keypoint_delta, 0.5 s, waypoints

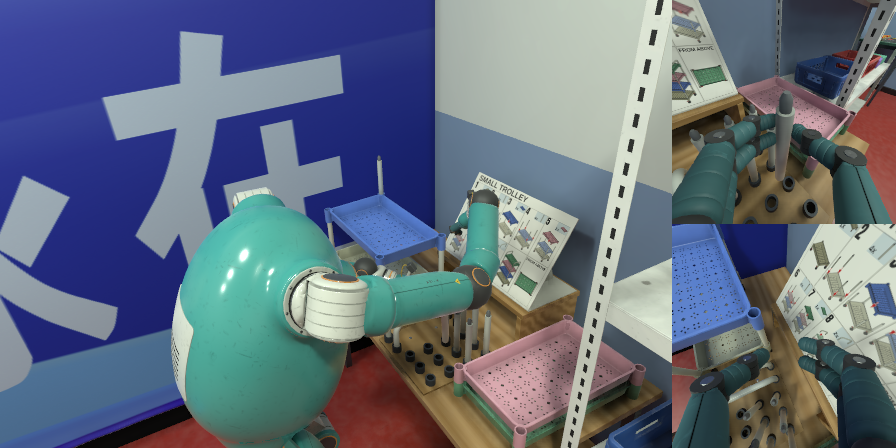R 323 737 1242, 2 73 68, 100 -5 3, 31, tips 0 -25 145, 12 24 147, -12 24 147. L 211 854 1057, 88 34 -35, -36 -2 -93, 13, tips 0 15 145, 12 -14 146, -12 -15 146. Base. Camera 1660, -5 48 88, 99 10 0

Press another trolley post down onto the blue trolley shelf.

R500500500504500500495501500t500500500i500500500m500500500 L454363614518493538503493517t500490495i500509497m500508498 B500500500
